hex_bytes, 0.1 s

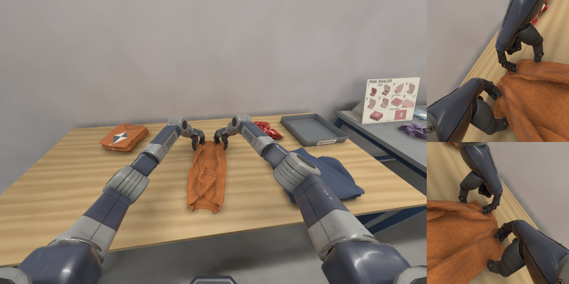R 45 545 616, 1 100 0, -58 0 81, 50, tips 15 14 124, 24 79 125, 6 79 125, -10 40 66, -21 39 59. L -86 549 616, 1 100 1, -48 1 -88, 49, tips 15 -15 124, 24 -78 126, 6 -79 126, -10 -40 66, -21 -39 60. Base. Head 0 40. Camera 1386, 0 65 76, 100 0 0

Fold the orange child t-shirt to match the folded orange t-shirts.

8008008008008008007B28008008008007F48008008008008008008008008008008008008008008008007A5800800800800800800800800800800800800800800800800800800800800
